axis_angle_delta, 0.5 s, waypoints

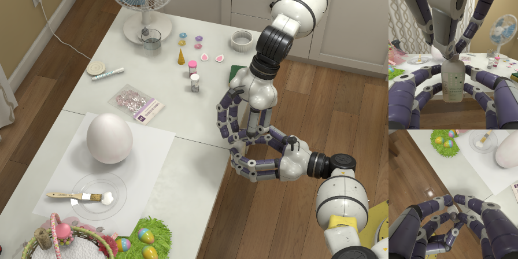R 807 139 205, 27 31 -91, 76 -65 0, 4, tips 29 -15 233, 29 14 233, -29 24 235, -29 -22 235. L 787 122 104, 97 -21 -13, -21 -98 0, 56, tips 29 40 234, 29 -42 234, -29 -42 234, -29 41 234. Camera 701 1245 1670, 13 -59 -79, -98 -18 -3

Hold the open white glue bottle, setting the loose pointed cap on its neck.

right position: 0.6 -1.2 -0.2; rotation: 0.00 0.01 -1.00 35.0; gripper: 0.4; thumb: 0.0 0.0 0.0; index: 0.0 0.0 0.0; middle: 0.0 -0.7 -0.2; ring: 0.0 0.7 -0.2
left position: 0.0 0.0 0.1; rotation: -0.64 0.65 0.40 0.2; gripper: 4.2; thumb: 0.0 -2.6 -0.9; index: 0.0 3.8 -1.3; middle: 0.0 3.9 -1.3; ring: 0.0 -3.8 -1.3
